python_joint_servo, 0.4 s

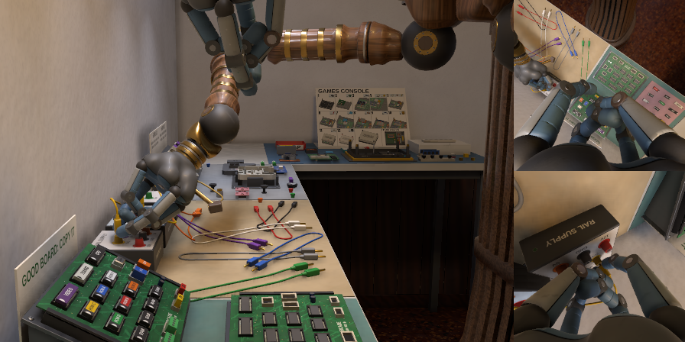R joints 25 92 -113 109 29 -49 85, 766 86 74, 65 38 -66, 57 33 75, 0, tips 0 20 148, 16 4 177, 0 -24 108, -10 2 173. L joints 73 102 -74 105 128 -102 26, 539 366 363, -22 -30 -93, -96 26 14, 0, tips 0 -19 150, 20 0 179, 0 24 110, -20 0 179. Torso joints 300. Base. Camera 581 1174 383, -6 -98 -18, -100 6 0
right.servo_j([0.437, 1.601, -1.976, 1.899, 0.512, -0.856, 1.486])
right.gripper.move(0.000)
right.move_thumb(0.000, 0.020, 0.148)
right.move_index(0.016, 0.004, 0.177)
right.move_middle(0.000, -0.024, 0.108)
right.move_ring(-0.010, 0.002, 0.173)
left.servo_j([1.276, 1.776, -1.289, 1.826, 2.234, -1.775, 0.455])
left.gripper.move(0.000)
left.move_thumb(0.000, -0.019, 0.150)
left.move_index(0.020, 0.000, 0.179)
left.move_middle(0.000, 0.024, 0.110)
left.move_ring(-0.020, 0.000, 0.179)
torso.move(0.300)
base.move(0.000, 0.000, 0.000)

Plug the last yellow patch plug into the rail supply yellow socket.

right.servo_j([0.430, 1.587, -1.989, 1.882, 0.499, -0.849, 1.490])
right.move_thumb(0.000, 0.031, 0.132)
right.move_index(0.003, 0.001, 0.170)
right.move_middle(0.000, -0.025, 0.114)
right.move_ring(0.001, 0.001, 0.167)
left.servo_j([1.274, 1.776, -1.291, 1.824, 2.233, -1.776, 0.453])
left.move_thumb(0.000, -0.026, 0.141)
left.move_middle(0.000, 0.026, 0.114)
